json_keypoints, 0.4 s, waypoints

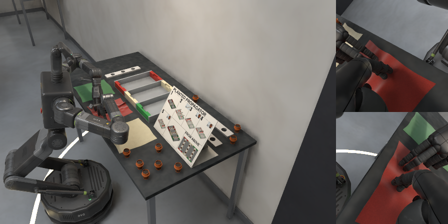R 277 -28 18, 1 -4 -100, -20 98 -4, 96, tips 15 -12 123, 24 106 124, 6 102 126, -10 40 66, -22 39 60. L 262 143 17, 0 3 -100, 18 98 3, 96, tips 15 12 123, 24 -105 124, 7 -103 126, -10 -40 66, -21 -39 60. Base. Camera 140 -1580 1157, 29 76 -59, 93 -36 1
{"right": {"points": [275.6, -23.8, 137.6, 288.3, -85.0, 19.9, 264.8, 28.5, 15.5], "thumb": [15.0, -12.5, 122.8], "index": [23.8, 106.1, 124.2], "middle": [6.1, 101.9, 126.0], "ring": [-9.6, 40.4, 66.2], "little": [-21.7, 38.7, 60.0]}, "left": {"points": [261.8, 139.2, 137.3, 272.2, 200.4, 19.3, 251.6, 86.3, 15.4], "thumb": [14.7, 12.0, 123.0], "index": [24.1, -105.5, 124.3], "middle": [6.7, -102.7, 125.7], "ring": [-10.1, -40.4, 66.1], "little": [-21.3, -39.0, 59.6]}, "base": [0.0, 0.0, 0.000]}

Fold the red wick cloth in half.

{"right": {"points": [273.9, -12.3, 134.6, 286.4, -75.0, 17.6, 262.8, 38.5, 11.8], "index": [23.7, 105.4, 124.1], "middle": [6.3, 113.8, 123.7], "ring": [-9.6, 40.7, 65.9], "little": [-21.5, 38.7, 60.1]}, "left": {"points": [265.1, 126.6, 135.2, 275.4, 189.5, 18.1, 255.2, 75.4, 12.6], "thumb": [14.8, 12.1, 123.5], "index": [24.1, -105.4, 124.3], "middle": [4.2, -113.5, 123.9], "ring": [-10.2, -40.8, 66.0], "little": [-20.6, -39.0, 59.3]}}
